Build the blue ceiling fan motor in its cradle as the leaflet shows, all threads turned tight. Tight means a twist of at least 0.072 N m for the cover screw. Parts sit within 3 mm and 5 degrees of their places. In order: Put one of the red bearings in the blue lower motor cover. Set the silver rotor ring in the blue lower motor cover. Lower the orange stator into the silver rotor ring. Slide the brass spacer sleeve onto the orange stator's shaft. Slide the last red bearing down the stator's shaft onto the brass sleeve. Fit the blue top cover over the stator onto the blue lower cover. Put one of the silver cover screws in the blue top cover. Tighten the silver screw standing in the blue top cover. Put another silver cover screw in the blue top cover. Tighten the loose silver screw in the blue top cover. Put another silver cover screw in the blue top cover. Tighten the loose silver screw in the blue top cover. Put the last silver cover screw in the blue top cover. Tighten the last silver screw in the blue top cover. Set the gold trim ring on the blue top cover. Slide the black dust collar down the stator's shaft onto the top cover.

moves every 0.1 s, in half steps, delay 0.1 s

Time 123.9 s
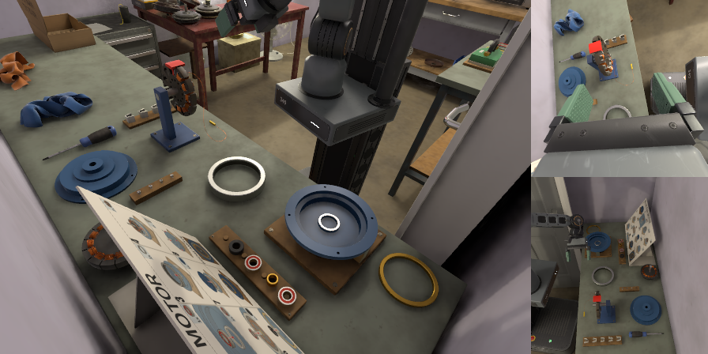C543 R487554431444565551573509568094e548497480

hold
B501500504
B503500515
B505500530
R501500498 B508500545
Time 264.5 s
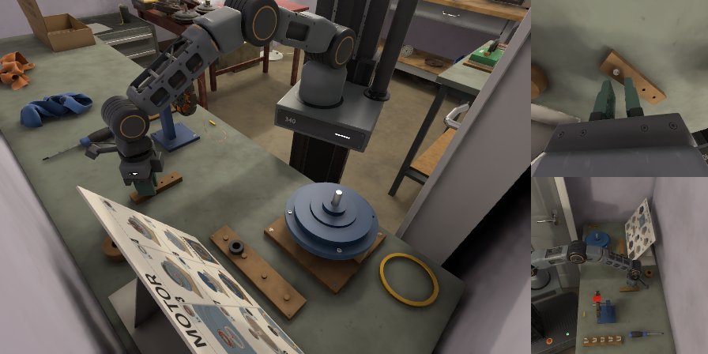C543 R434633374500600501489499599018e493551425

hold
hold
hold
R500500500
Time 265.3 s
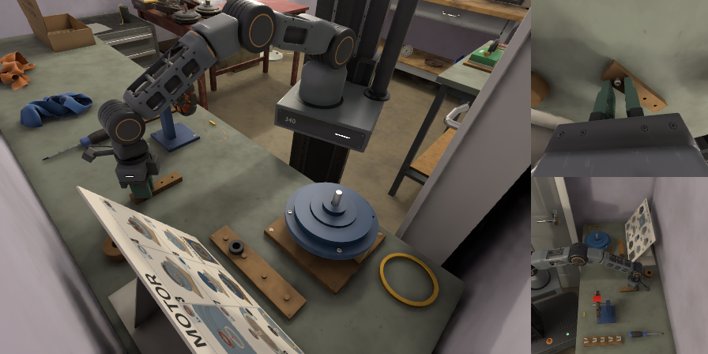C543 R433635374500600500489500599009e492551426

hold
hold
hold
hold
R506474500
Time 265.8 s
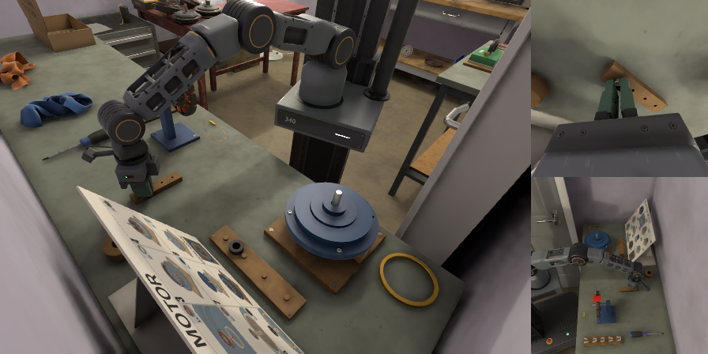C543 R433635374500600500489500599008e492552425

R515450498
R546440490
R575446484
R594452481
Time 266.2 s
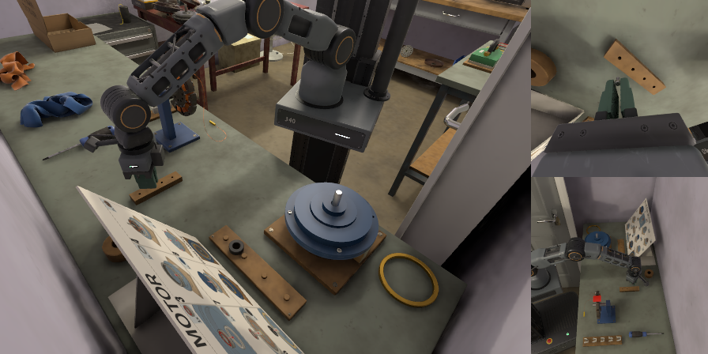C543 R445622372499600500489500599008e499539426

R602460481
R604468479
R604470479
R604472479
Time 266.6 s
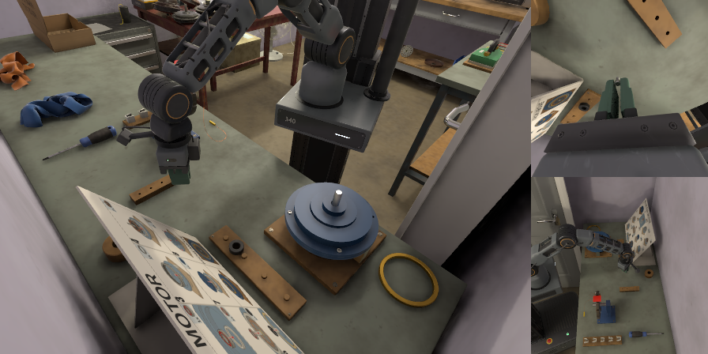C543 R464616368499600500489500599008e511525426

R606472479
R605472478
R604472479
R604472479
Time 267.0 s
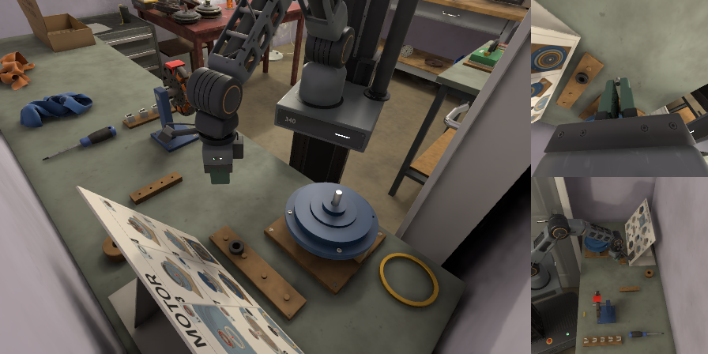C543 R490609363500600500489500599008e523517428

R604472479
R604472479
R602472478
R602472478
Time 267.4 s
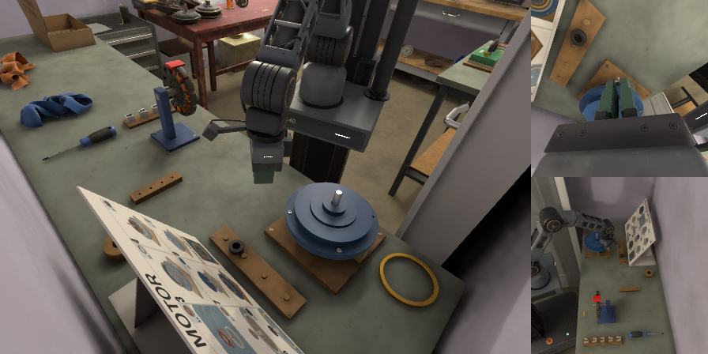C543 R513603358500600500489500599008e534512429

R604472479
R604472479
R604472479
R603472476
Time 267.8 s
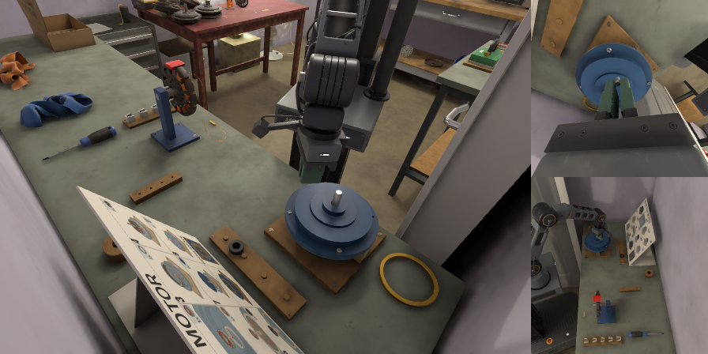C543 R532598354500600500489500599008e543510430

R604474479
R604476479
R605482478
R602498478
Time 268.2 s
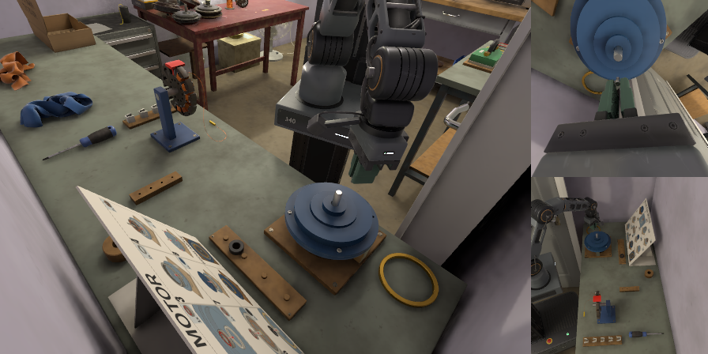C543 R558593349500600500489500599008e551511428

R595516480
R574542485
R552562490
R527564494
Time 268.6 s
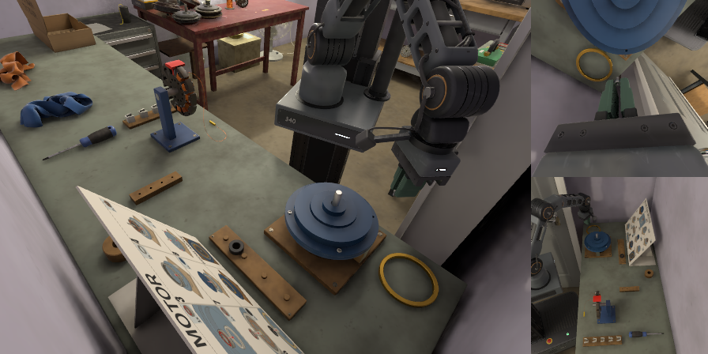C543 R572602346500600500489500599008e558516423

R510552498
R501528498
R500508500
hold
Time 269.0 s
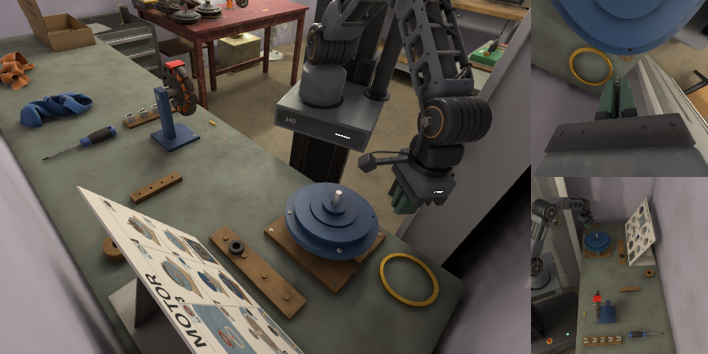C543 R573608346500600500489500599008e559518420

hold
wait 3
R489514509
R480528517
R473534522
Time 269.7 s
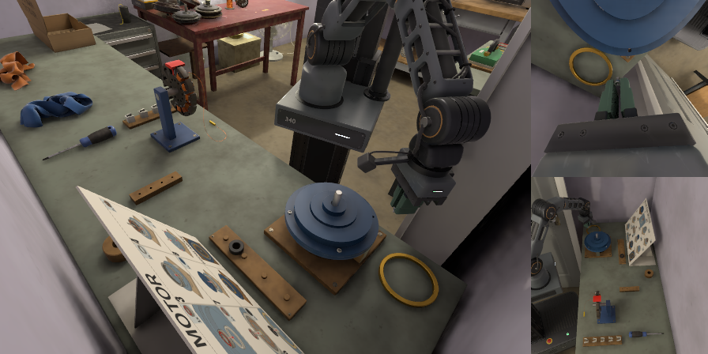C543 R571611348500600500489500599008e558518420

R474532520502500501500
R481526515
R491520508
R497514503
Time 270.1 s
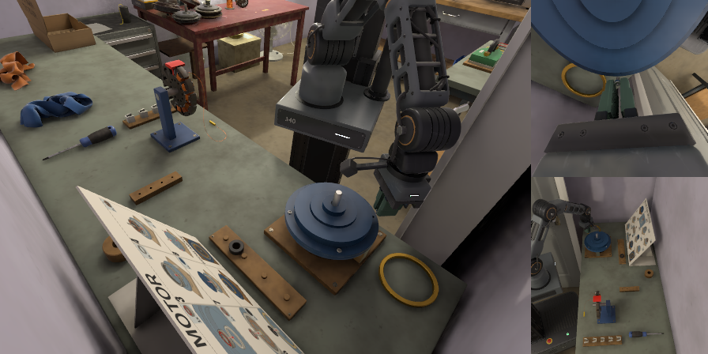C543 R567616351500600500489500599008e557518420

R499512502
R500512500
R500512500
hold
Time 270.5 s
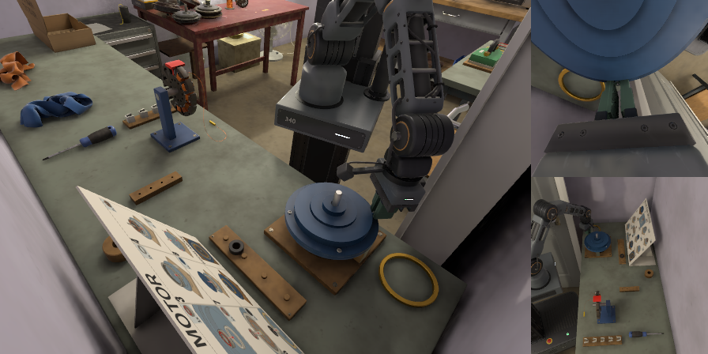C543 R567619351500600500489500599008e557519419

hold
hold
R500502500
R500506500
R500508500
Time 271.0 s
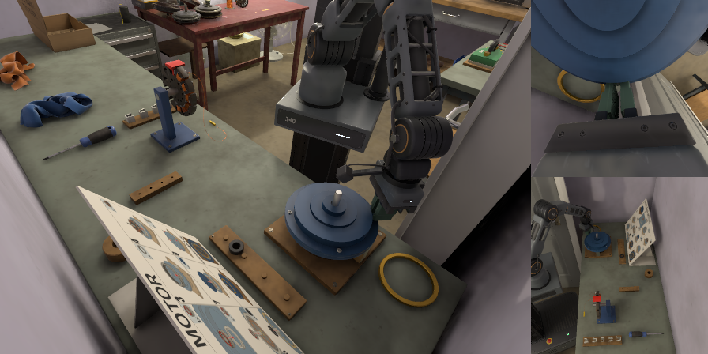C543 R567620351500600500489500599008e557520419

R500506500500502500500
R498506499500512500500
R500508497500522500500
R500508497500526500500
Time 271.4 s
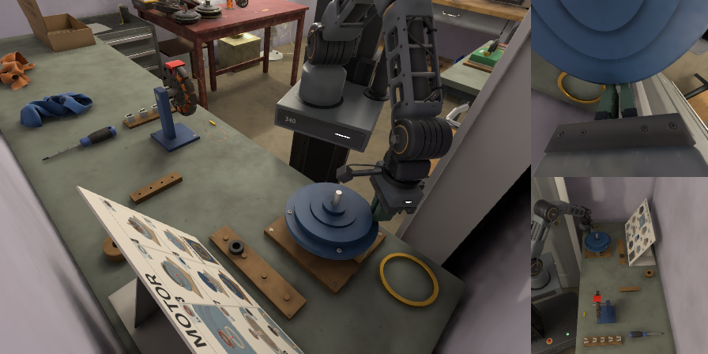C543 R567620351499600500498500600008e557520418

R500506497501526498500
R498504499501518498500
R500500500
R500498500
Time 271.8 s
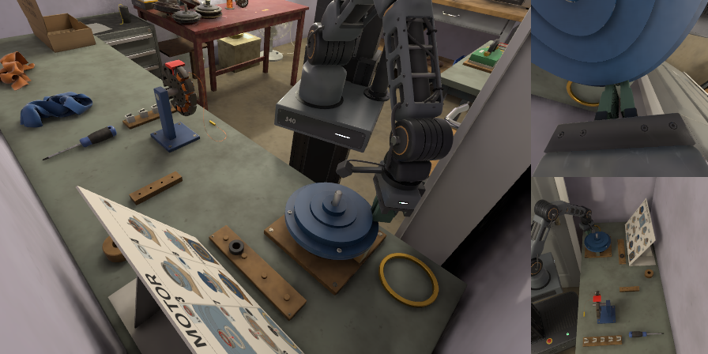C543 R567620350500600500510500600008e557520418

R498494496
hold
R500492497
hold
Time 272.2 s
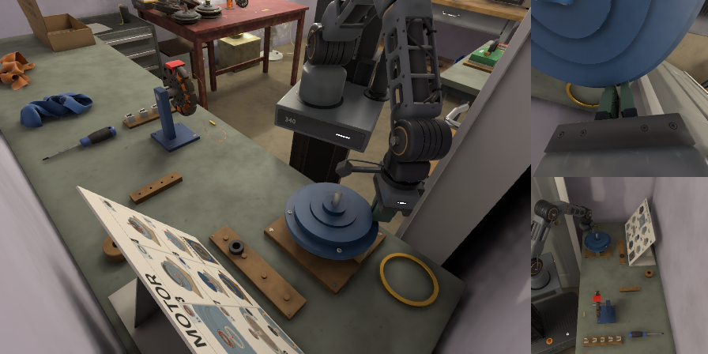C543 R567620351500600501510499599008e557520418

hold
R500498500500488500500
R500502500500476500500
R500502503500472500500
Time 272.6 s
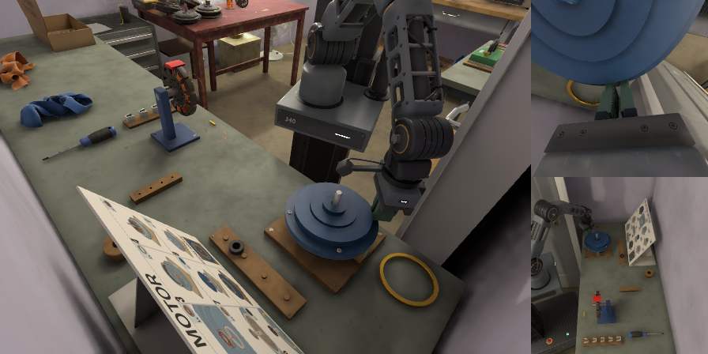C543 R567619350500600501504499600008e557520418

R500502503500474500500
R500504503500484500500
R500506500
R500506500
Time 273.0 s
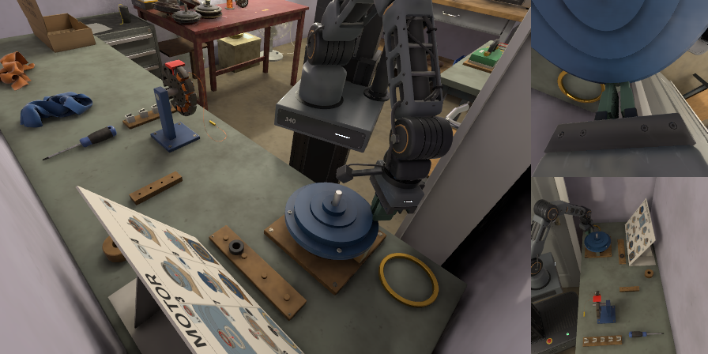C543 R567620351499600501489499599008e557520418

R500506497498502499500
R501504496498512499500
R500504494498522499500
R500504494500526500500
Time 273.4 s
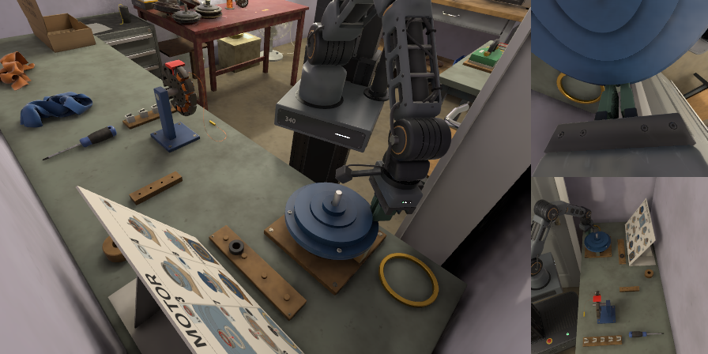C543 R567620351500600501495499600008e557520418

R500504494500526500500
R500502494500518500500
R501498496
R500494497
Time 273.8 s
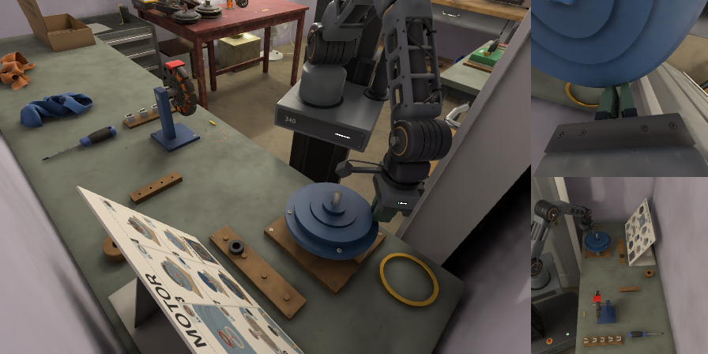C543 R567620351500600501510499599008e557520418

R500492497497500500500
hold
hold
hold
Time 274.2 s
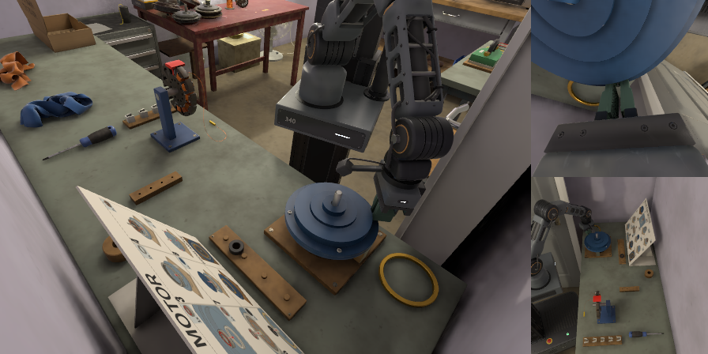C543 R567619350500600500510500600008e557520418

R500500500500488500500
R502500501500476500500
R502500501500472500500
R502502501500474500500
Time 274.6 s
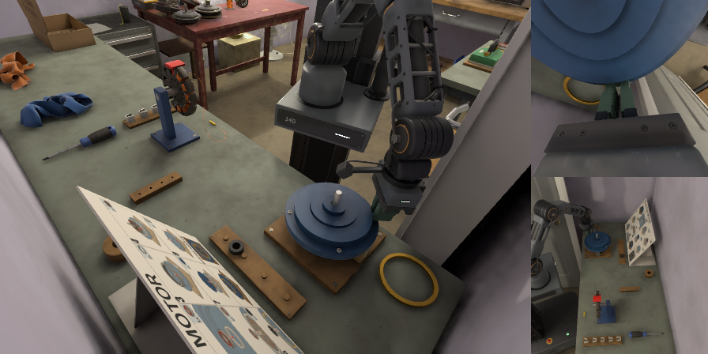C543 R567619351499600501496499600008e557520419

R500504500498484499500
R500506500
R500508500
R501506496500502500500
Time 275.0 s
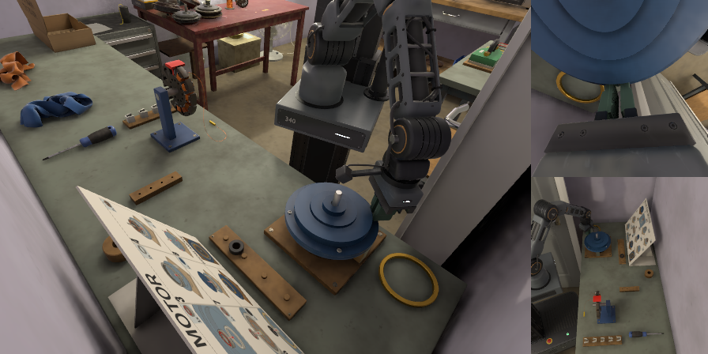C543 R567620351500600500490500599008e557520419

R501504496500512500500
R500504494500522500500
R500504494500526500500
R500504494500526500500
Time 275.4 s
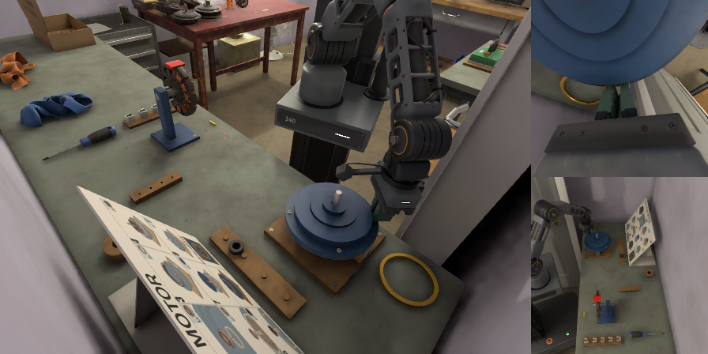C543 R567620351500600501502499600008e557520418

R500502494498518499500
R501498496
R501494496
R501492496
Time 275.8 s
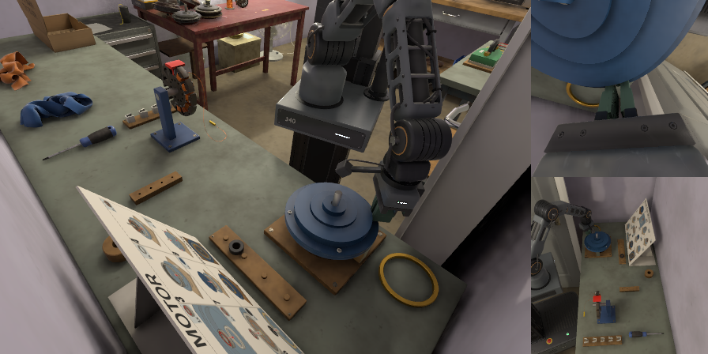C543 R567620351500600501510499599008e557520418

hold
hold
R501494496
R501496496499500502510
R501498496499500502507
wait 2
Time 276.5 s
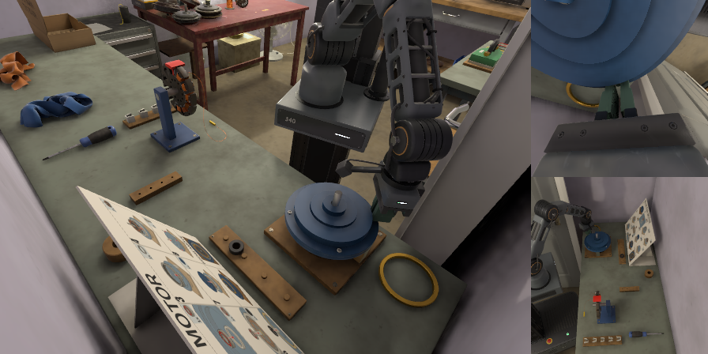C543 R567620351500600501510499599008e557520418

hold
hold
R500498500500502500500
R506488500500514500500
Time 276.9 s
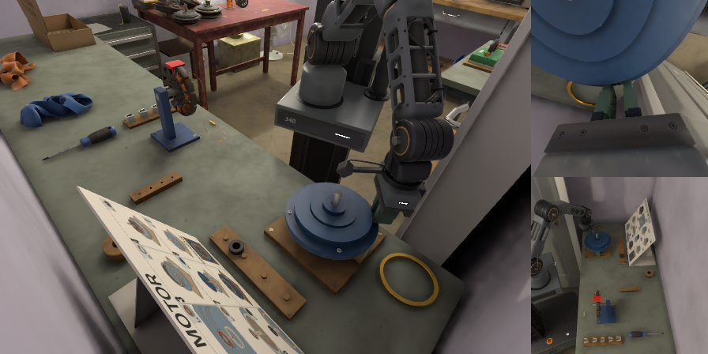C543 R567620350499600500511500599015e557520418

R511480502500528500500
R512486505500546500500
R505498507500562500500
R502502507500572500500
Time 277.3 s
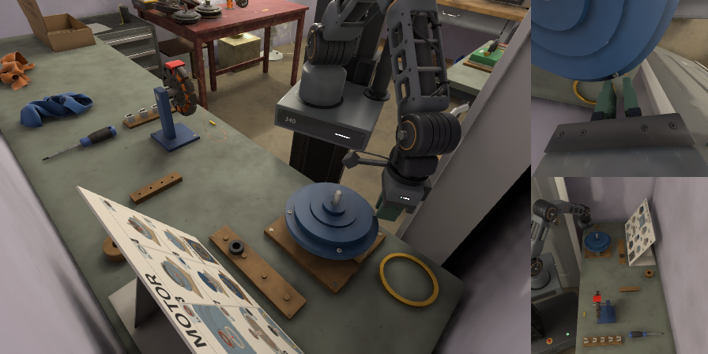C543 R569617351500600500536500593015e558519420

R503502508500578500500
R503502508500578500500
R503502508500580500500
R503502508500578500500
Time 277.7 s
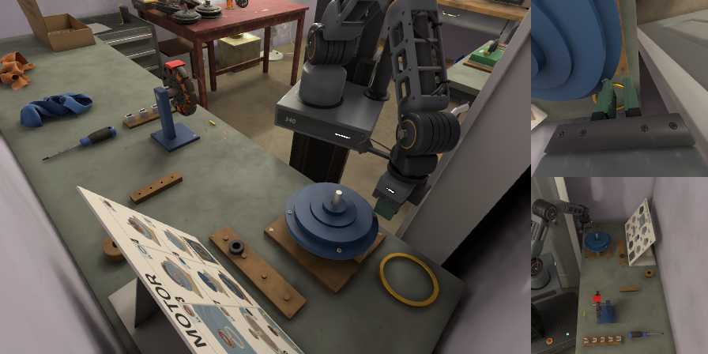C543 R570618353500600500585500553015e558518420

R503502508500576500500
R502502507500564500500
R502502507500550500500
R498508509500532500500
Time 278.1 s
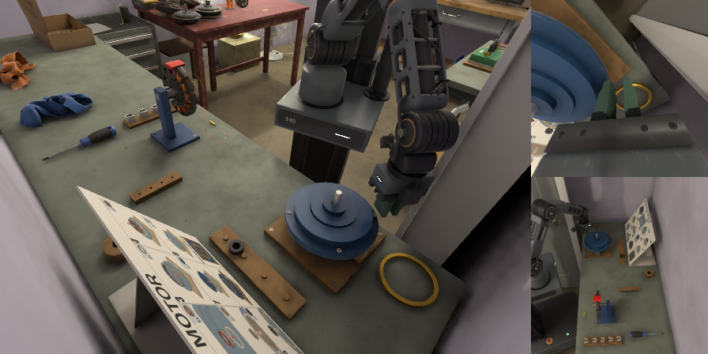C543 R570618354500600500600500508015e558517421

R493514508500516500500
R493514505500506500500
R497510503
R499506502
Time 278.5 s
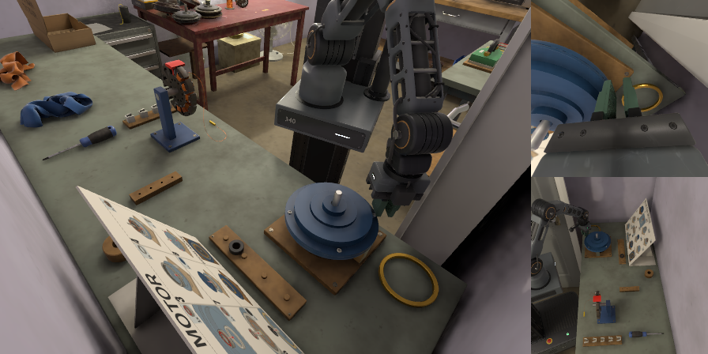C543 R569620355500600500600500500015e558518421

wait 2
R499500502
R499498502
R494496500
R489494498
R489494488
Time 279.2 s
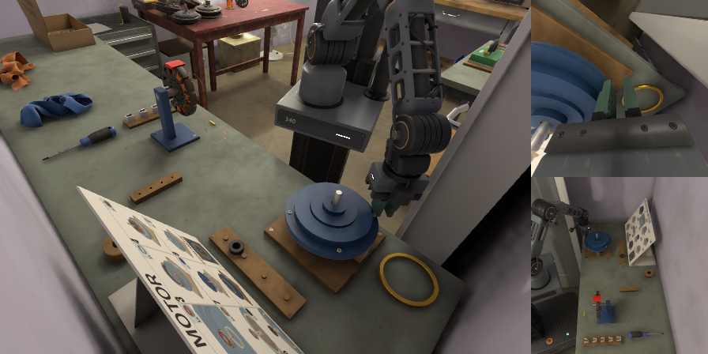C543 R569620355500600500600500501014e558517421

R491496476
R492496469
R491496468497500503487
R491496465
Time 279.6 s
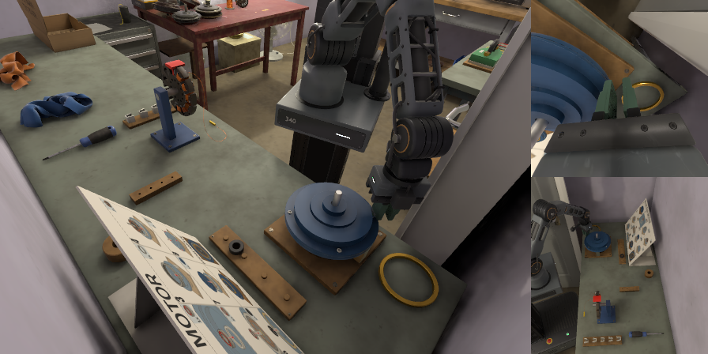C543 R569620352501600501600499501013e558520418

R492494466499500502500
R497494473
R501496487
R508498515
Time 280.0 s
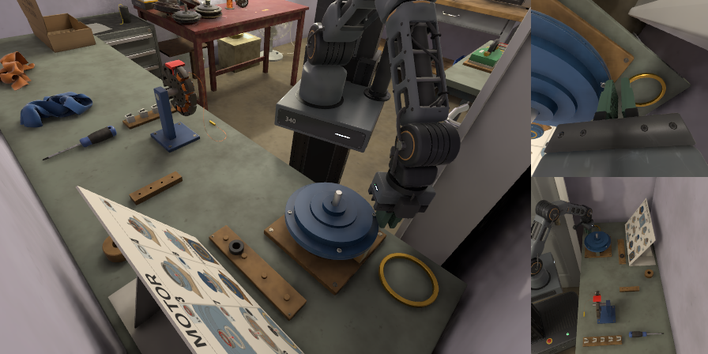C543 R568620347500600501600500500000e558522416

R503498532
R495500539
R491500537
R487502523
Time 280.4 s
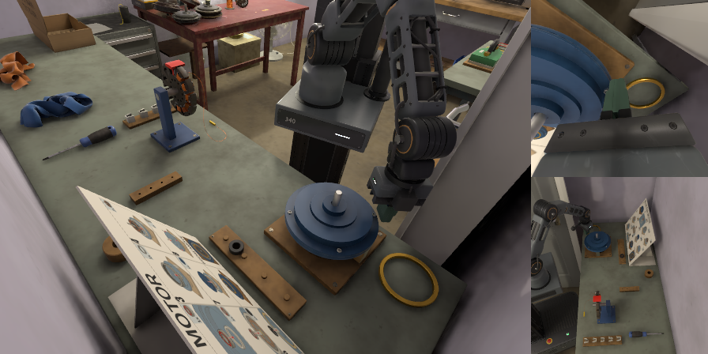C543 R568620353500600500600500500000e558518420

R485502508
R488500489
R493500478
R492500466
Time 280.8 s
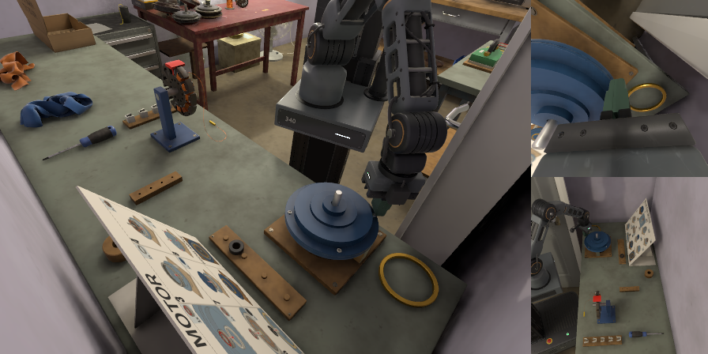C543 R567620354500600501600500501000e557518420

R494500465
R492500466
R492500469
R498498475
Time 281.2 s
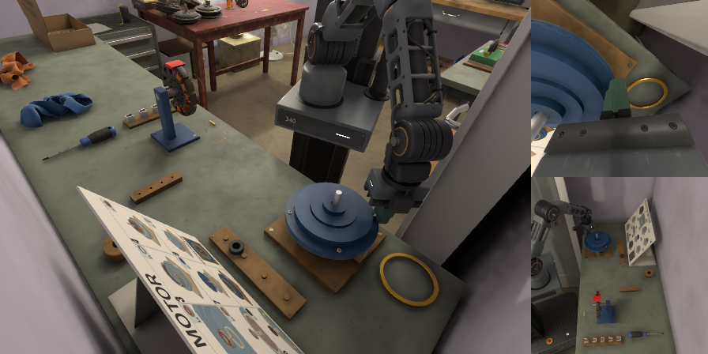C543 R567620349501600502600499500000e557521417

R503498487
R505498510
R503498530
R503498540
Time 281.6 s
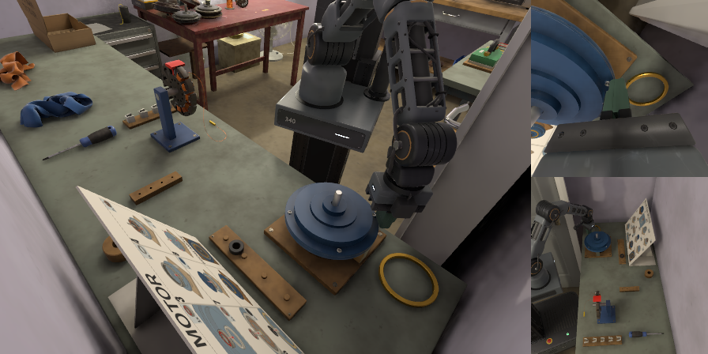C543 R567620350500600501600500500000e557520418

R501500538
R496502523
R489502506
R489502488
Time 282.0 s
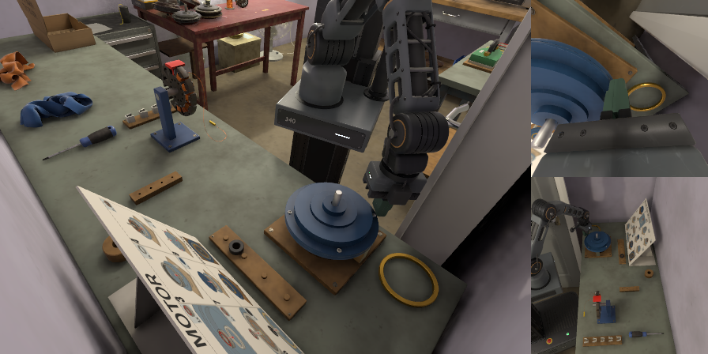C543 R567620355500600500600500500000e557517421

R491500476
R491500468
R491502465
R488502465
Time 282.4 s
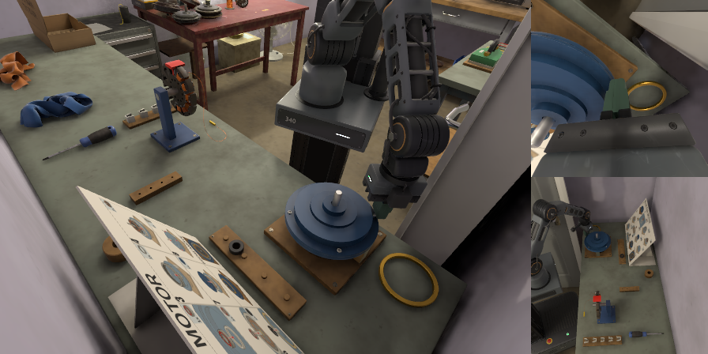C543 R567620352500600501600500501000e557520418

R485500468
hold
R485500484496500502500
hold
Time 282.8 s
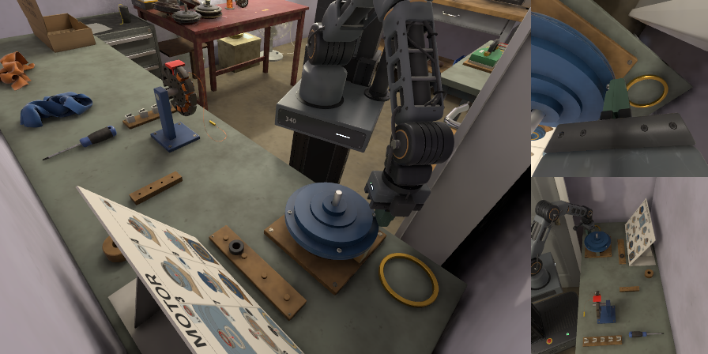C543 R567620348501600501600499500000e557522417

hold
R498498499497484503500
R508498507497468503500
R505498518499460502500
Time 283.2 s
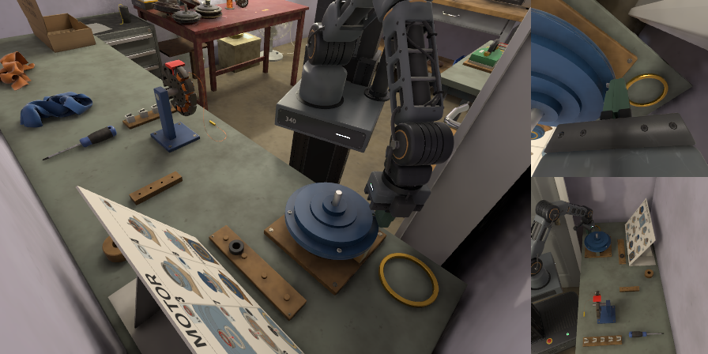C543 R567620348501600500600499507000e557521417

R499498531500460503500
R491498537500460500500
R487502536500464500500
R484502521500478500500
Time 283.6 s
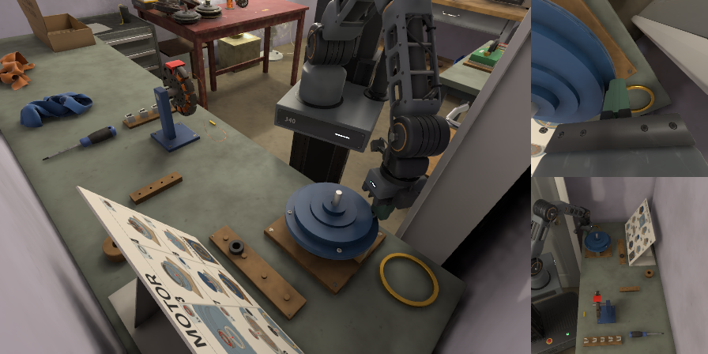C543 R566620355500600500594500535000e557517421

R487500502
R492500491
R493500483
R491500476
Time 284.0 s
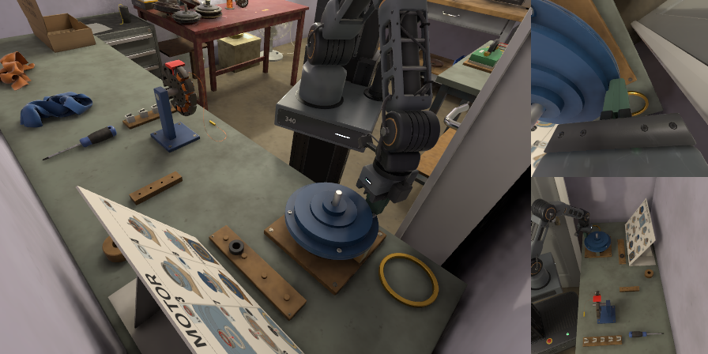C543 R565620356500600501591499542000e556517421

R490498469
R491498468
R491498465497506503500
R491498462496518502500
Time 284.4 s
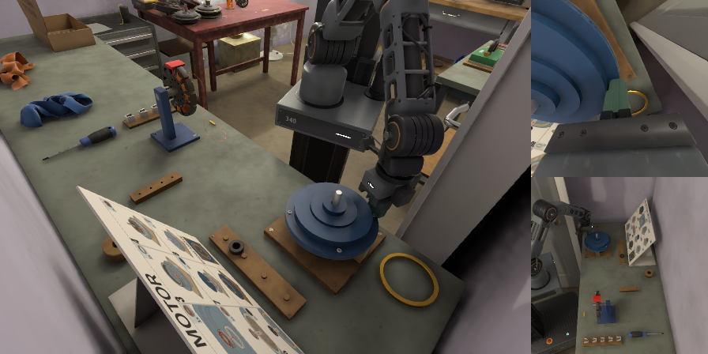C543 R566620353501600503591498541000e556519419

R490498460495530503500
R487500457492538503500
R484500454492538503500
R483500453490538502500
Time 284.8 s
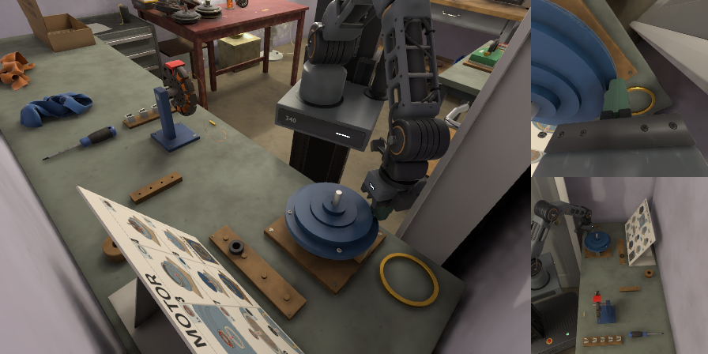C543 R567620352501600505598498520000e557521417

R480500453489534504500
R477500466492522503500
hold
hold
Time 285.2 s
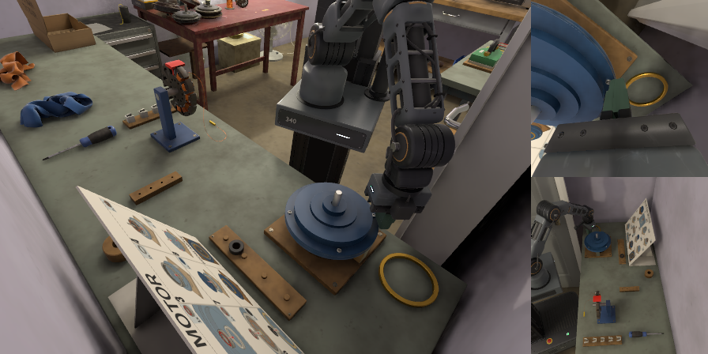C543 R567620346502600501600498499000e556523415

R486500504
hold
R503500505500496503500
R517500505500482503500
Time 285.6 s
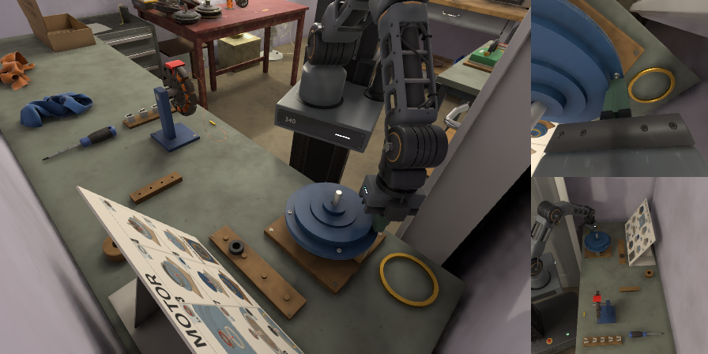C543 R564620345501600499600499501000e556522416

R530500508502470501500
R525500530503464500500
R506498551503462500500
R489500557502464501500
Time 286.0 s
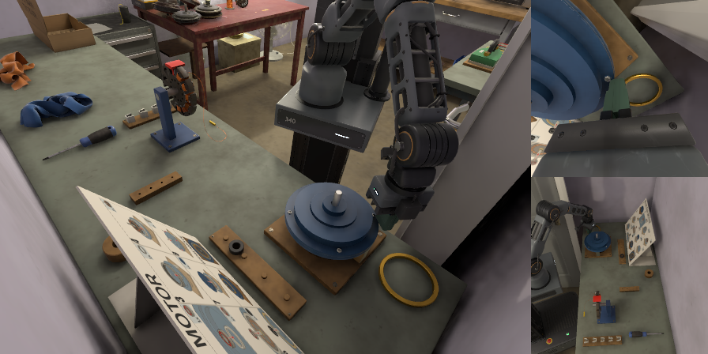C543 R568620349500600500597500522000e558520419

R484500542500466500500
R483502520501478498500
R483500501
R489500491
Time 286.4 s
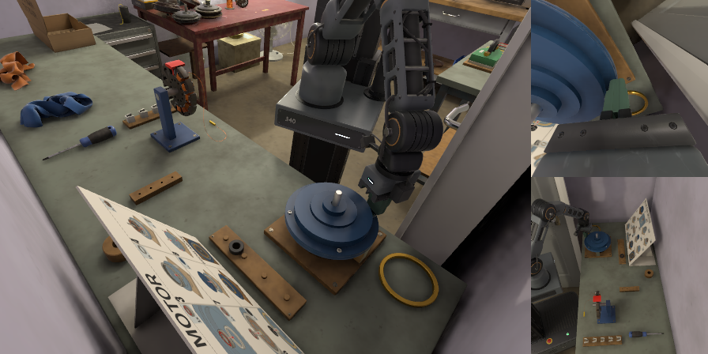C543 R565620356500600500591500542000e556516422

R493500483
R490500478499502502500
R487500472
R487500470
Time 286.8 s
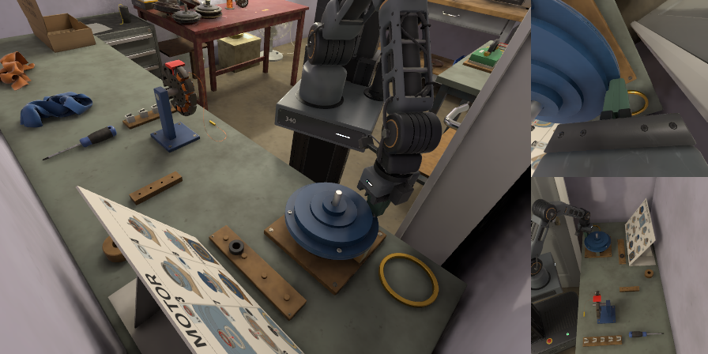C543 R565620355501600502591499542000e556518420

R491500462496504502500
R490500460496518502500
R488498460495532503500
R482498463493538505500
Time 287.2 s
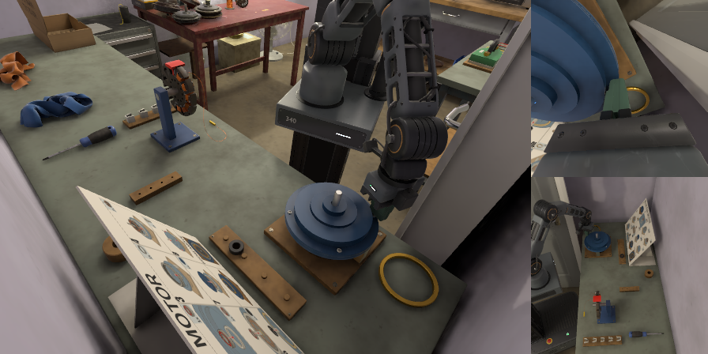C543 R567620352502600503594497534000e556520418

R482498460493538505500
R478498459493538505500
R475498459490536505500
R472498462490522505500
